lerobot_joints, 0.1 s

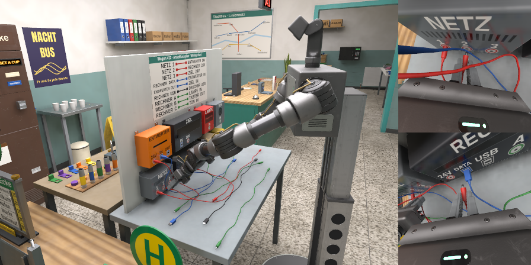R joints 31 13 -58 87 0 -69 84, 607 -70 945, 65 4 -76, -30 -90 -31, 11. L joints 62 10 -97 57 -28 -43 90, 709 116 916, 66 5 -75, -31 -89 -33, 12. Torso joints 934. Base. Camera 325 1295 1622, 18 -93 -32, -98 -18 -3
{"right_j1.pos": 30.9, "right_j2.pos": 13.3, "right_j3.pos": -57.6, "right_j4.pos": 87.4, "right_j5.pos": 0.1, "right_j6.pos": -68.8, "right_j7.pos": 84.1, "right_grip.pos": 10, "left_j1.pos": 62.0, "left_j2.pos": 10.1, "left_j3.pos": -97.5, "left_j4.pos": 56.7, "left_j5.pos": -27.8, "left_j6.pos": -43.3, "left_j7.pos": 90.0, "left_grip.pos": 10, "t1.pos": 933.9, "forward.pos": 0.0, "left.pos": 0.0, "turn_left.pos": 0.0}

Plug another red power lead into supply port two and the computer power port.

{"right_j1.pos": 30.9, "right_j2.pos": 13.3, "right_j3.pos": -57.6, "right_j4.pos": 87.4, "right_j5.pos": 0.0, "right_j6.pos": -68.8, "right_j7.pos": 84.1, "right_grip.pos": 0, "left_j1.pos": 62.1, "left_j2.pos": 9.4, "left_j3.pos": -97.3, "left_j4.pos": 55.1, "left_j5.pos": -27.8, "left_j6.pos": -42.5, "left_j7.pos": 89.5, "left_grip.pos": 0, "t1.pos": 934.0, "forward.pos": 0.0, "left.pos": 0.0, "turn_left.pos": 0.0}
